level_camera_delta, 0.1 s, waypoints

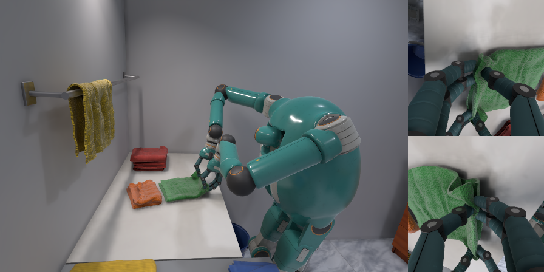R 20 529 1052, -25 95 -20, 91 30 28, 0, tips 0 -10 146, 12 4 147, -12 4 147. L 54 528 935, -29 96 3, -91 -27 -31, 3, tips 0 16 146, 12 -6 146, -12 -3 147. Base. Camera 1356, 2 29 96, 100 -6 0

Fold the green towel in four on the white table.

R492486498501500497500t500514493i500490495m500489495 L492484497500500499497t500484493i500509496m500512495 B500500500
